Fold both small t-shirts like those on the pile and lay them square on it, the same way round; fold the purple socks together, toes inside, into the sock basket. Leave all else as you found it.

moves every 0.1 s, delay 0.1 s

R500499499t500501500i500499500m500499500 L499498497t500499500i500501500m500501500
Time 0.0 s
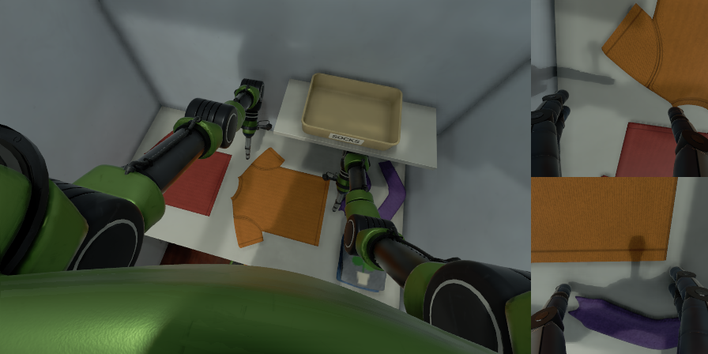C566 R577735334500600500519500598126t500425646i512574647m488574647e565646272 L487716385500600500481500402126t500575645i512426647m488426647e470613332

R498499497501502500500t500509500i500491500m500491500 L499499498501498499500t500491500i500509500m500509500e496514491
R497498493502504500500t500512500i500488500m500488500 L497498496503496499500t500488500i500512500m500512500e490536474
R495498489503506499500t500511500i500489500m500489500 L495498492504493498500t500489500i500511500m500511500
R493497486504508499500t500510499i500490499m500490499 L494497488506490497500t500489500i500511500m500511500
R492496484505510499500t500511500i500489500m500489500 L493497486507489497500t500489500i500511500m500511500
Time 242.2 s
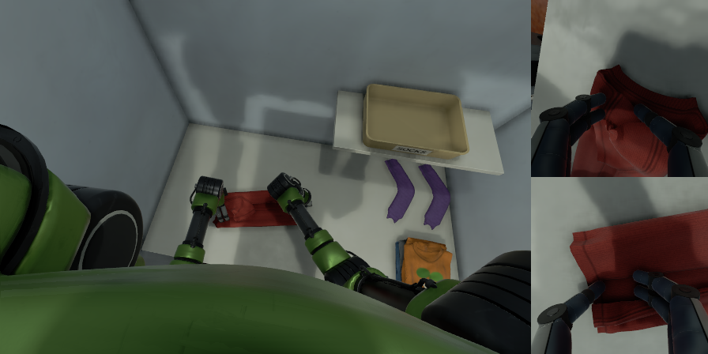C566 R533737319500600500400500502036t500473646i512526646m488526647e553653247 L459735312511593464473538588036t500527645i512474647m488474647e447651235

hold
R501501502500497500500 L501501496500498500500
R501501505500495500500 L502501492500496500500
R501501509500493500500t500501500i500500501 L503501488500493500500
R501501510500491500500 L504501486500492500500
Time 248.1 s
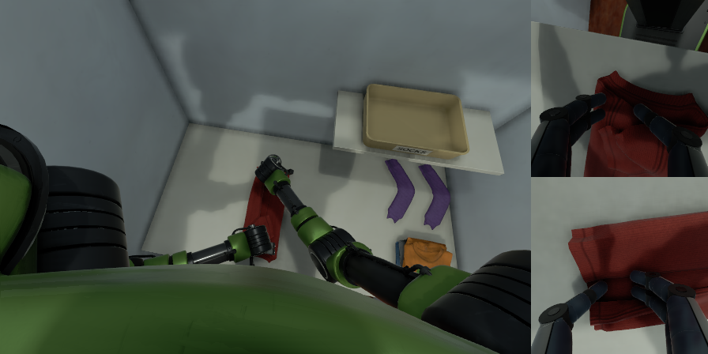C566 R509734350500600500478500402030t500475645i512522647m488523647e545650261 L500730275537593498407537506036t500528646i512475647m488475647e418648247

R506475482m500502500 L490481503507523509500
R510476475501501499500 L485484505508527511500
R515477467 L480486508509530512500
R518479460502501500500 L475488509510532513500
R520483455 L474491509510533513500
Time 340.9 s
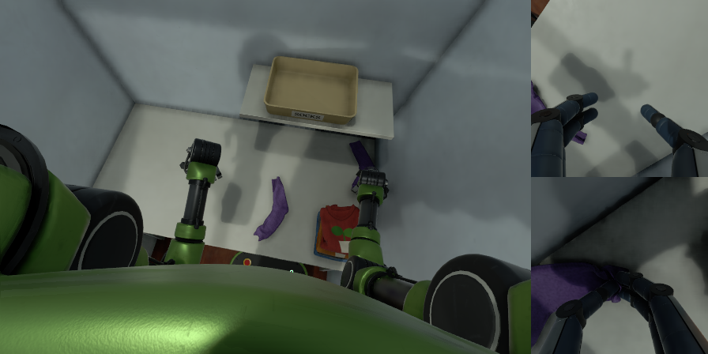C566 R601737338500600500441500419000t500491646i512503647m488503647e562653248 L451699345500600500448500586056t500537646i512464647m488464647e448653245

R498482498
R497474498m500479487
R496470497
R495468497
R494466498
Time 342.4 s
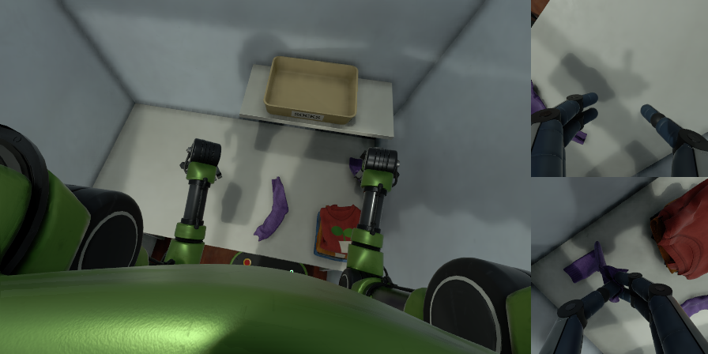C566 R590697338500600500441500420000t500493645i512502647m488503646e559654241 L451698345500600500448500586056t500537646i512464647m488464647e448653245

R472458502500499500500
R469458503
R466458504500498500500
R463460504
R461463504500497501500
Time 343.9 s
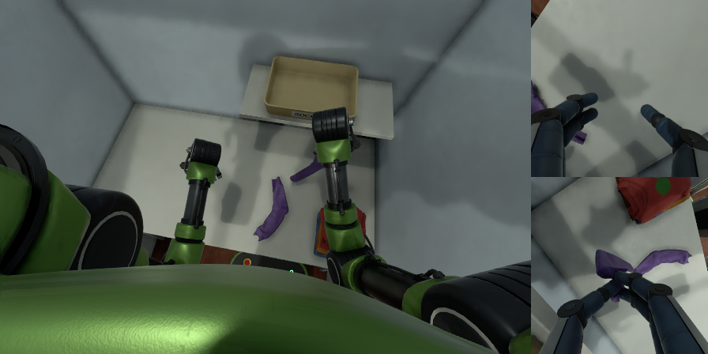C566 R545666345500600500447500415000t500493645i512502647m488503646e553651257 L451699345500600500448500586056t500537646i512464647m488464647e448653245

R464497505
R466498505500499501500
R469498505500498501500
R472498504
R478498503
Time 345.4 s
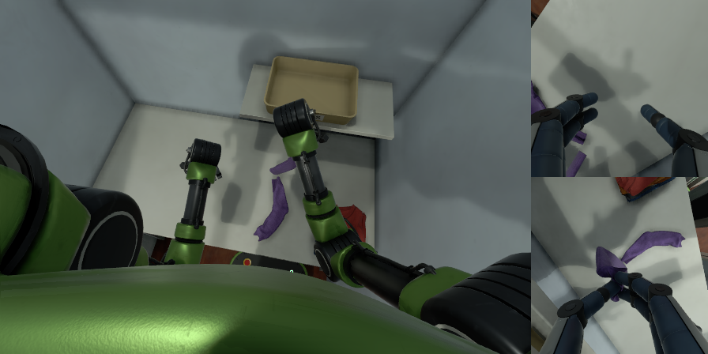C566 R527665348500600500449500414000t500493645i512502647m488503646e547649263 L451699345500600500448500586056t500537646i512464647m488464647e448653245

hold
hold
hold
hold
hold
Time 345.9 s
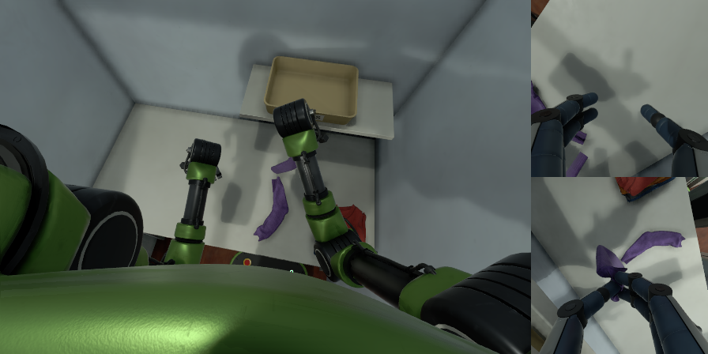C566 R527665348500600500449500414000t500493645i512502647m488503646e547649263 L451699345500600500448500586056t500537646i512464647m488464647e448653245

hold
hold
hold
hold
hold
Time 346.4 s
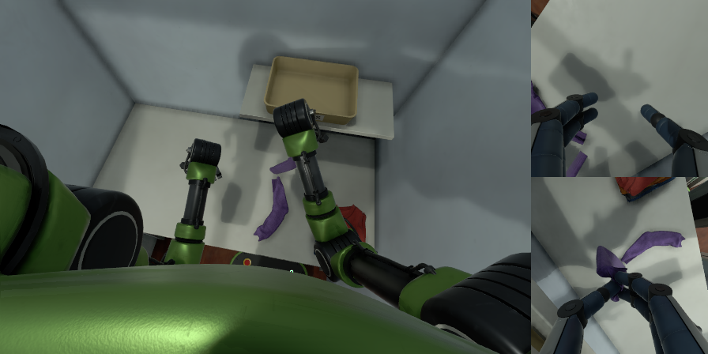C566 R527665348500600500449500414000t500493645i512502647m488503646e547649263 L451699345500600500448500586056t500537646i512464647m488464647e448653245

hold
hold
hold
hold
hold
R506504501
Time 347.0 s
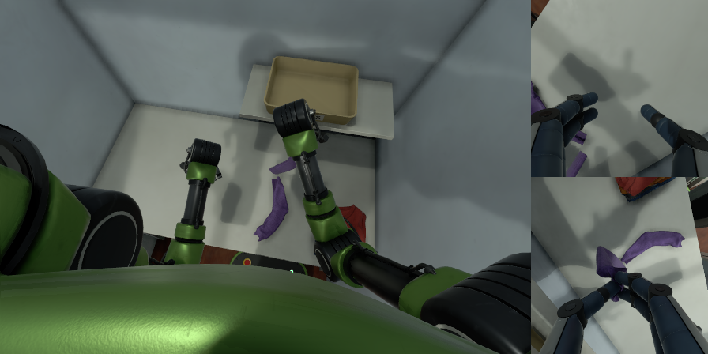C566 R527665348500600500449500414000t500493645i512502647m488503646e547649263 L451699345500600500448500586056t500537646i512464647m488464647e448653245

R512509503500501500500
R515515503
R514519502500502500500
R510524499501502500500
R505529495501503499500
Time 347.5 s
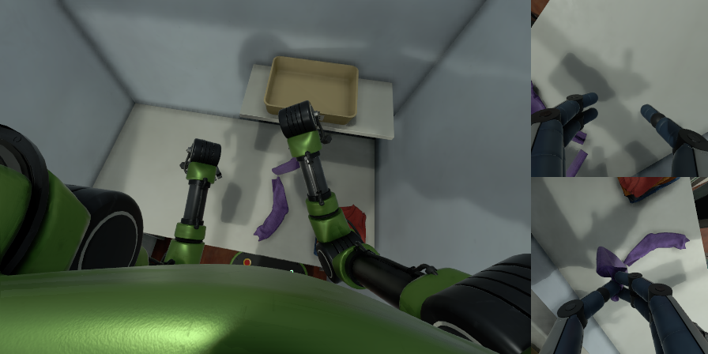C566 R530669350500600499448499415000t500493645i512502647m488503646e549650262 L451699345500600500448500586056t500537646i512464647m488464647e448653245

R500531490
R495530485
R491529479500501500500
R488528475
R486528472
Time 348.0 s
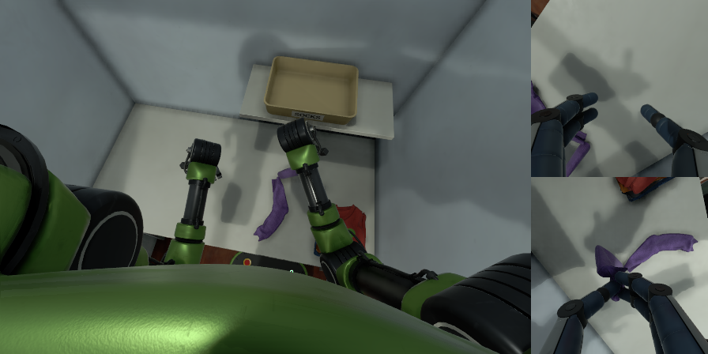C566 R530682345501600500446500416000t500493645i512502647m488503646e552652253 L451699345500600500448500586056t500537646i512464647m488464647e448653245

R485527471500501500500
R485526472
R485525473
R486524474500501501500
R486522475
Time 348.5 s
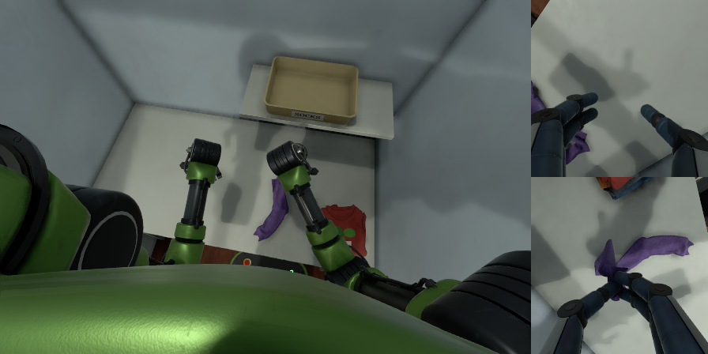C566 R524693334501600500445500417000t500493645i512502647m488503646e554653244 L451699345500600500448500586056t500537646i512464647m488464647e448653245

R487520476
R488518478500501500500
R489516480t500528482
R491512483
R494508488
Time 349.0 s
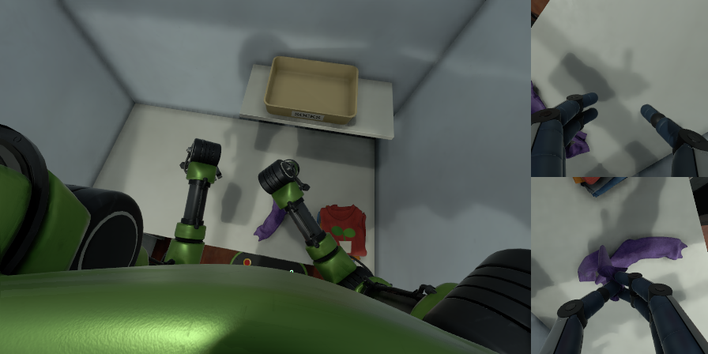C566 R518701326500600500443500417000t500493645i512502647m488503646e557654240 L451699345500600500448500586056t500537646i512464647m488464647e448653245

R497504493
hold
hold
hold
hold
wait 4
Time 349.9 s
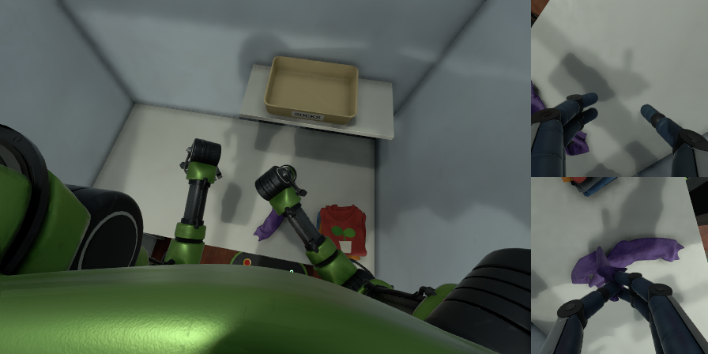C566 R517702324500600500443500418000t500493645i512502647m488503646e557654239 L451699345500600500448500586056t500537646i512464647m488464647e448653245

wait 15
R500499499
R496494499
R492488499
R487482499
R484480498
R481481497
R479483496
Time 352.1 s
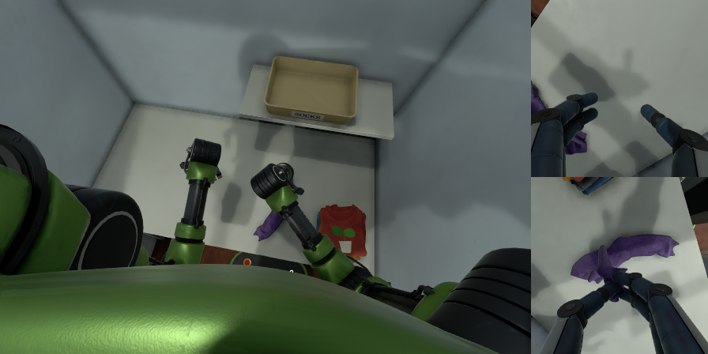C566 R513697323500600500443500418000t500493645i512502647m488503646e555654242 L451699345500600500448500586056t500537646i512464647m488464647e448653245

R478488494
R476493491
R475499486
R474504481
R480509478
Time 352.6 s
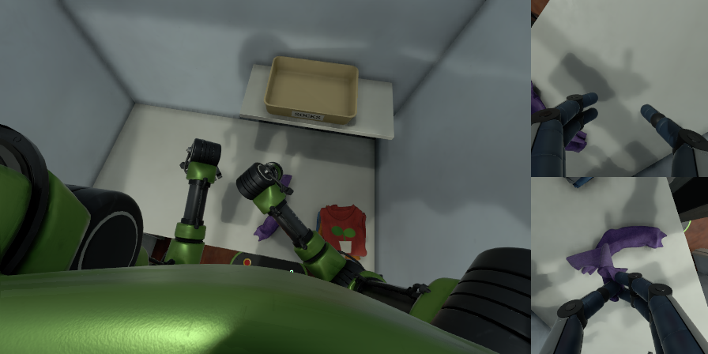C566 R505693321500600500443500418000t500493645i512502647m488503646e552653244 L451699345500600500448500586056t500537646i512464647m488464647e448653245

R486512478
R494515480499501501500
R498518481
R502520483
R503522484500501500500
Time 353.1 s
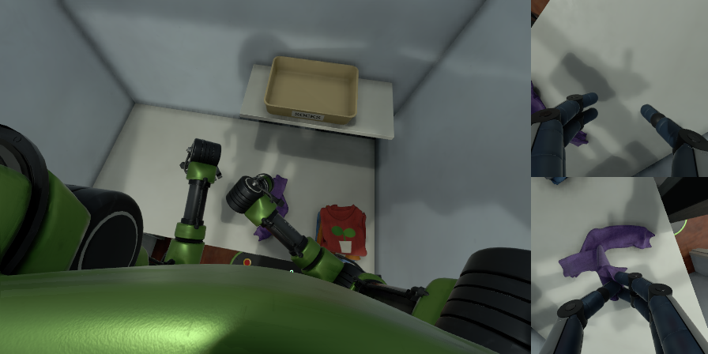C566 R499699313500600500443500418000t500493645i512502647m488503646e554654241 L451699345500600500448500586056t500537646i512464647m488464647e448653245

R505521487
R505519489
R504513492
hold
hold
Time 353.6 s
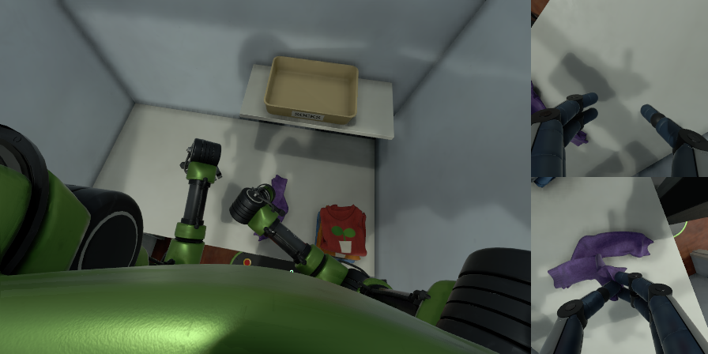C566 R500707308500600500442500418000t500493645i512502647m488503646e556654239 L451699345500600500448500586056t500537646i512464647m488464647e448653245

hold
hold
hold
R506498500
R512497501500499500500
R518496502500498500500
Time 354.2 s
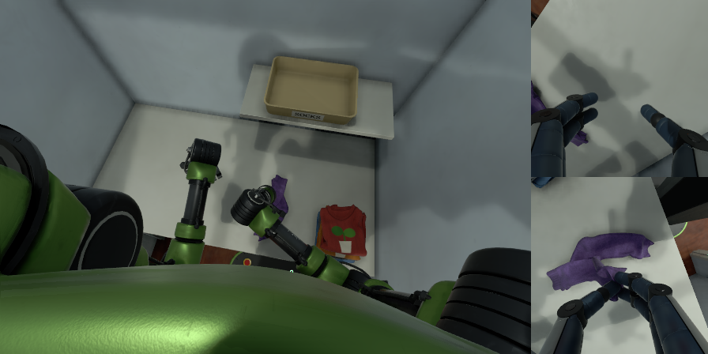C566 R502707308500600500442500418000t500493645i512502647m488503646e557654238 L451699345500600500448500586056t500537646i512464647m488464647e448653245

R520496501
R522498500500497500500
R521499499501497500500
R520502497
R518506494
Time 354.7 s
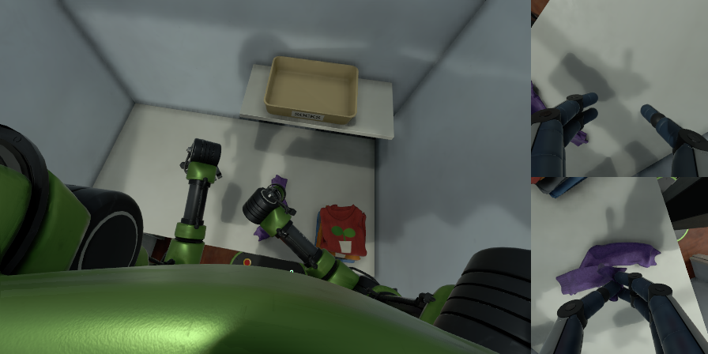C566 R510706309500600500445500416000t500493645i512502647m488503646e562654234 L451699345500600500448500586056t500537646i512464647m488464647e448653245

R516514491500499500500
R513520489
R508522489500500500500
R503522489500502500500
R498520490501503500500
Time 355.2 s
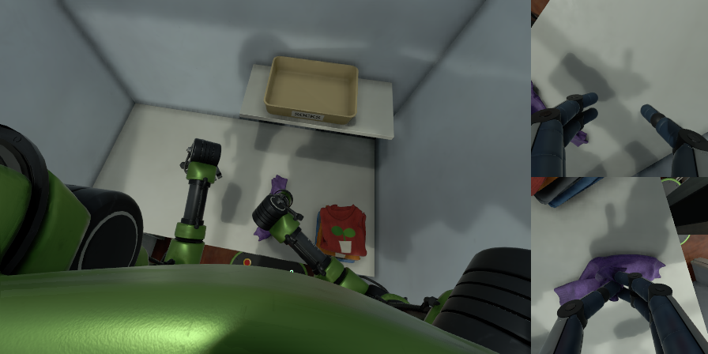C566 R514713305500600500445500416000t500493645i512502647m488503646e566653230 L451699345500600500448500586056t500537646i512464647m488464647e448653245

R495519491500504500500
R493517493
R492514494500503500500
R494509496
hold
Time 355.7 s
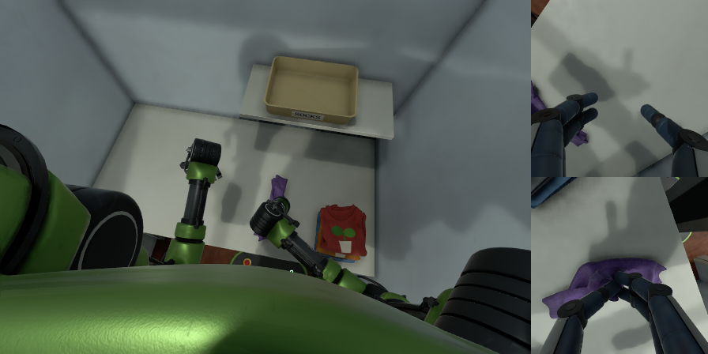C566 R512720303500600500442500419000t500493645i512502647m488503646e565653231 L451699345500600500448500586056t500537646i512464647m488464647e448653245

hold
hold
hold
R500493502500499500500
R501486505
R501478508500498500500
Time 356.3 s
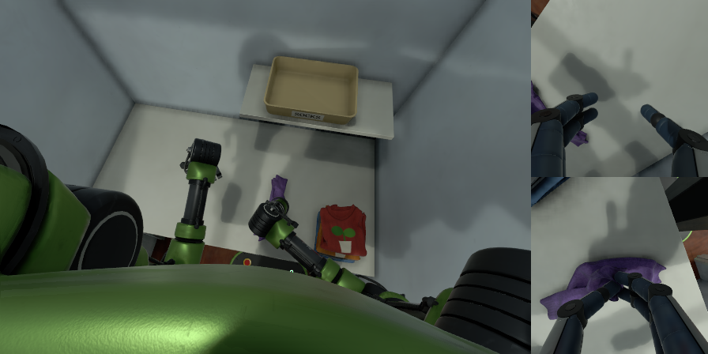C566 R512719303500600500442500418000t500493645i512502647m488503646e565653231 L451699345500600500448500586056t500537646i512464647m488464647e448653245

R503474511
R504470513500498500500
R504468516500498500500
R505466517500497500500
R505466519500497500500
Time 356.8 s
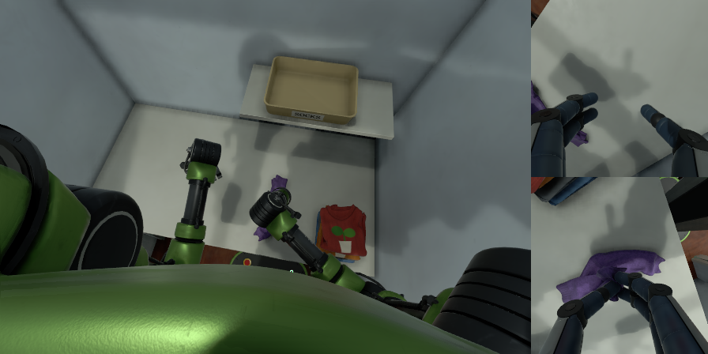C566 R513707309500600500444500417000t500493645i512502647m488503646e563654232 L451699345500600500448500586056t500537646i512464647m488464647e448653245

R506466520500496500500
R507467521500496500500
R509468521500496499500
R509469522501496499500
R510472522501496499500
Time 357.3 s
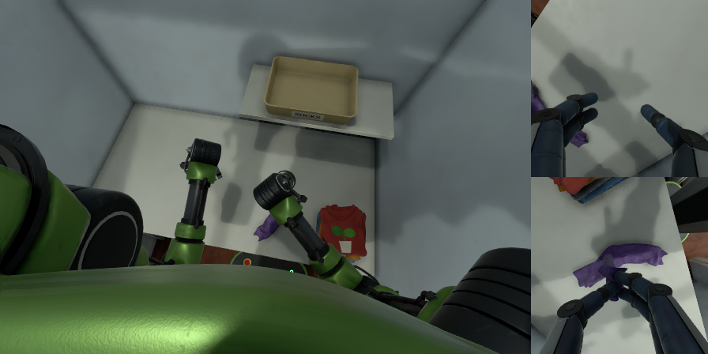C566 R516694318500600499449500414000t500493645i512502647m488503646e559654236 L451699345500600500448500586056t500537646i512464647m488464647e448653245

R510475520501496500500
R509478518500496500500
R508482515500497500500
R505487510
R503493505
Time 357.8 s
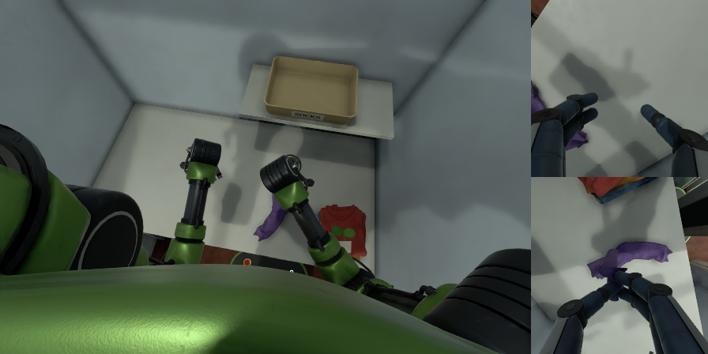C566 R519686325500600500453500412000t500493645i512502647m488503646e556654240 L451699345500600500448500586056t500537646i512464647m488464647e448653245

hold
hold
hold
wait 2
R500505497
R500511494
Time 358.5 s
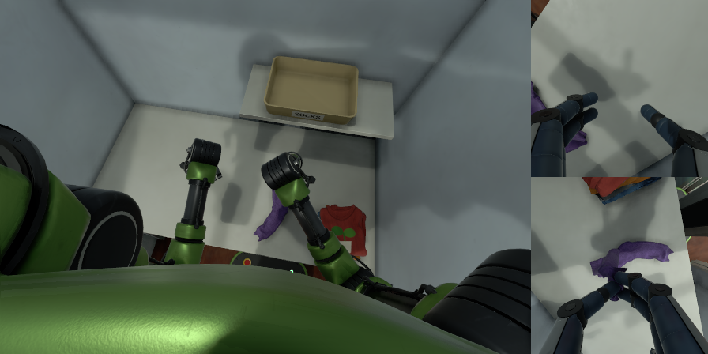C566 R520685326500600500453500412000t500493645i512502647m488503646e556654240 L451699345500600500448500586056t500537646i512464647m488464647e448653245

R501517492
R501520490
R500522488
R499524487
R499526485
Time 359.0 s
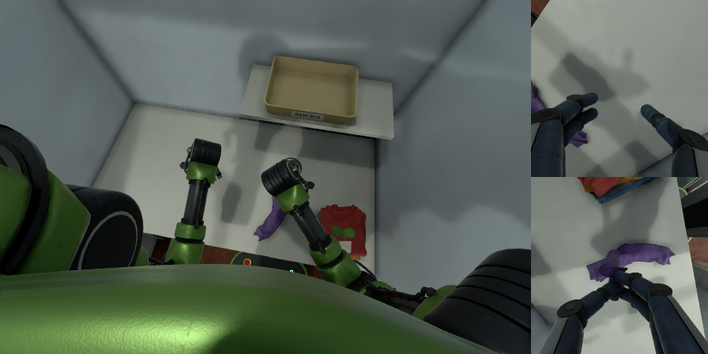C566 R520693323500600500453500412000t500493645i512502647m488503646e559654236 L451699345500600500448500586056t500537646i512464647m488464647e448653245

R499527484
R497528482500501500500
R495528481500502500500
R492528479500503500500
R491528478500504501500
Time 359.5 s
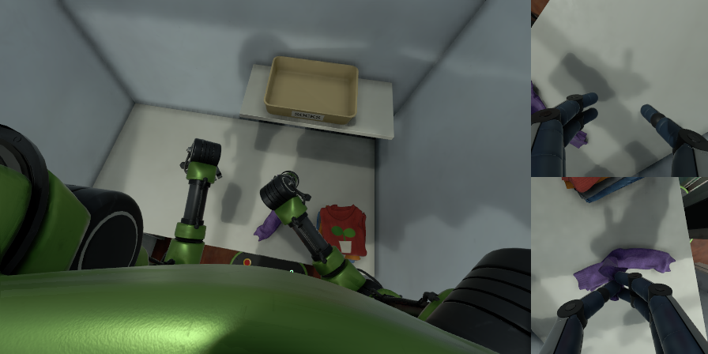C566 R518704316501600500452500412000t500493645i512502647m488503646e562654232 L451699345500600500448500586056t500537646i512464647m488464647e448653245

R489528478500504501500
R487527479500504500500
R486527479500504500500
R484526480500505500500
R484525481500505500500
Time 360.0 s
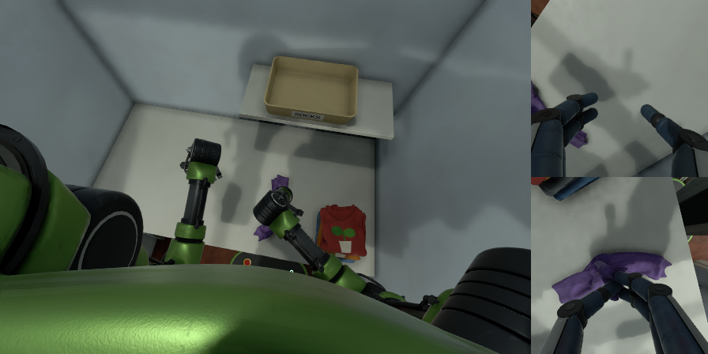C566 R513715308500600500447500415000t500493645i512502647m488503646e564653232 L451699345500600500448500586056t500537646i512464647m488464647e448653245

R483523482500505500500
R483521482500505500500
R483519483500505501500
R484517483500506501500
R486516484500506500500
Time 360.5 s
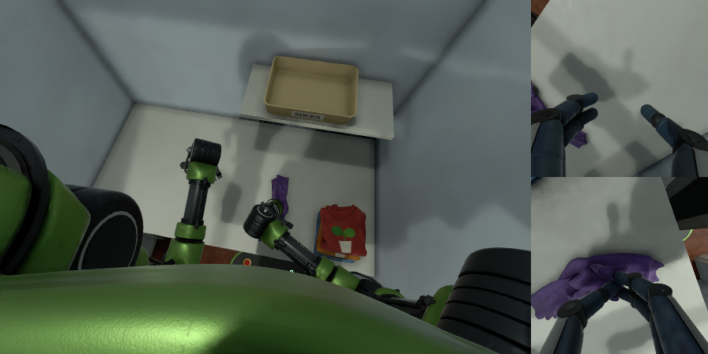C566 R506724301500600500441500419000t500493645i512502647m488503646e562654234 L451699345500600500448500586056t500537646i512464647m488464647e448653245

R488514485500505500500
R489511487500504500500
R493507491
hold
hold
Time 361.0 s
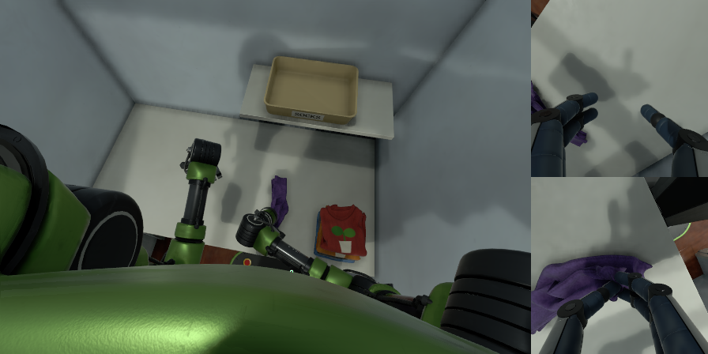C566 R502729296500600500437500423000t500493645i512502647m488503646e560654236 L451699345500600500448500586056t500537646i512464647m488464647e448653245

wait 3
Rt500527483i500478487m500481488
R499500498t500513492i500492494m500494495
R499500497t500491499i500513499m500513500
R498500497t500480501i500523500m500523501
R498499496t500476502i500525501m500525501
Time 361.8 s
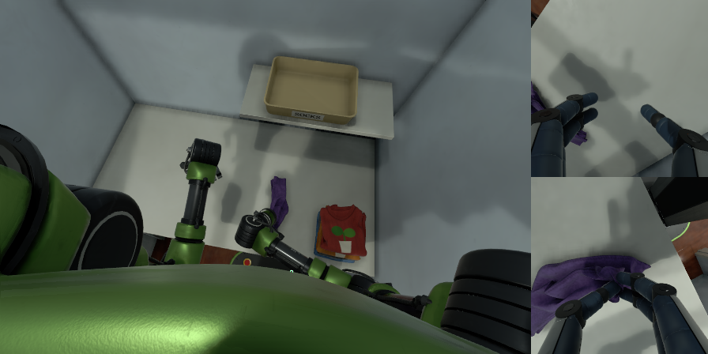C566 R501730296500600500436500423008t500487644i512511646m488512646e560654236 L451699345500600500448500586056t500537646i512464647m488464647e448653245

R498499496m500517501
R498499496t500493500i500508500m500507500
R498499496
R498498497
R498497497
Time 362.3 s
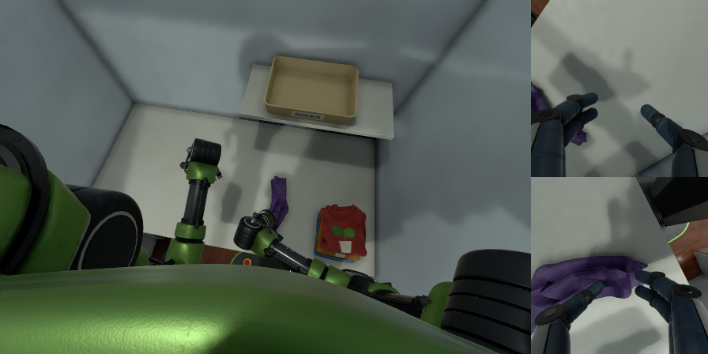C566 R501729294500600500436500423040t500470645i512528647m488528647e560654236 L451699345500600500448500586056t500537646i512464647m488464647e448653245

R498496497
R498494497
R499492498
R500491499
R500490499
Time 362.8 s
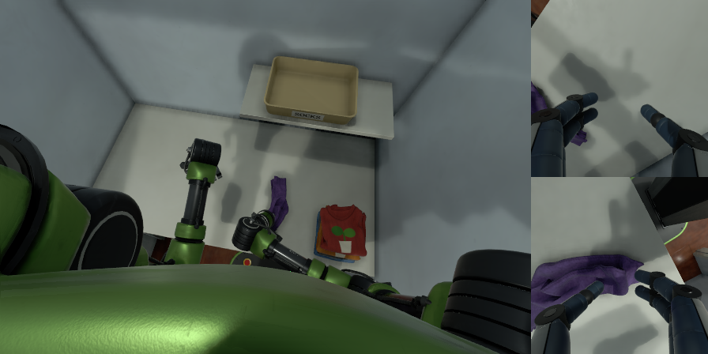C566 R500727294500600500436500423040t500470645i512528647m488528647e561654236 L451699345500600500448500586056t500537646i512464647m488464647e448653245

R500491499
R500493499
hold
hold
hold
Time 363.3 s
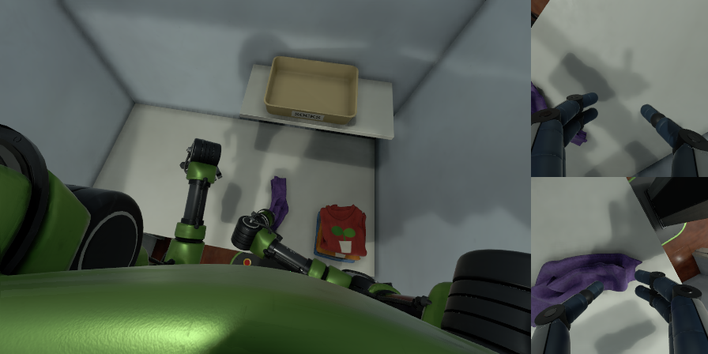C566 R500725294500600500436500423040t500470645i512528647m488528647e561654236 L451699345500600500448500586056t500537646i512464647m488464647e448653245

hold
R499518500500504500500
R498535500500507500500
R498538500500507500500
R499527500
R500515500
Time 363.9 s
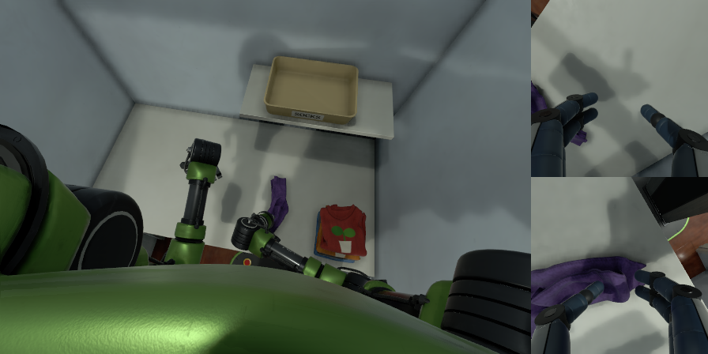C566 R499735294500600500432500427040t500471645i512528647m488528647e557654238 L451699345500600500448500586056t500537646i512464647m488464647e448653245

R500508499
hold
R500501499
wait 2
R500501499
R500502499
Rt500500501
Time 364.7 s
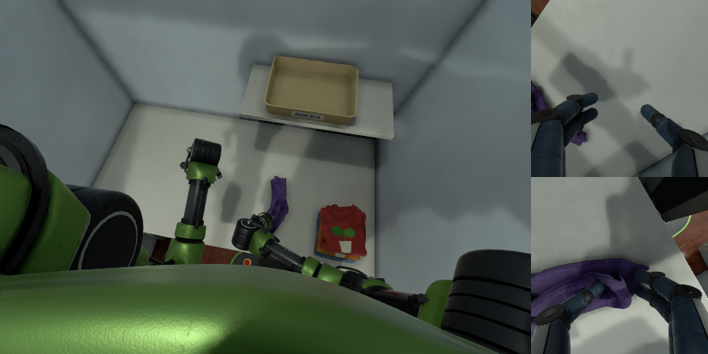C566 R499737294500600500431500427040t500471645i512528647m488528647e556654239 L451699345500600500448500586056t500537646i512464647m488464647e448653245

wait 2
R501502500t500505500i500495500m500495500
Rt500506500
R502502501i500495500m500495500
R503502501t500505500i500495500m500495500
R504502502t500505500i500495500m500495500
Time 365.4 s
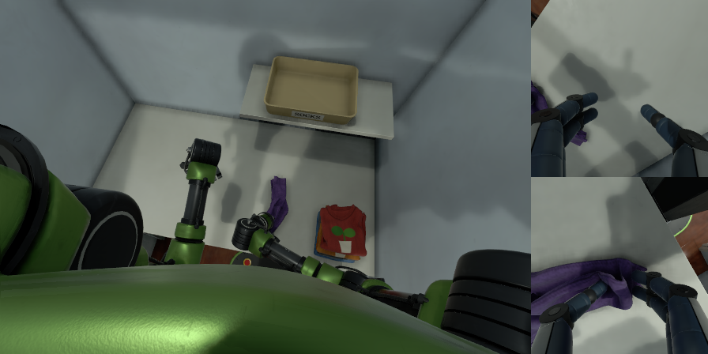C566 R499737295501600500431501427030t500476646i512523647m488523647e556654238 L451699345500600500448500586056t500537646i512464647m488464647e448653245

R504502502t500505500i500495500m500495500
R504502502t500505500i500495500m500495500
R504502502t500505500i500495500m500495500
R504502502t500504500i500495500m500495500
Rt500504500i500495500m500495500
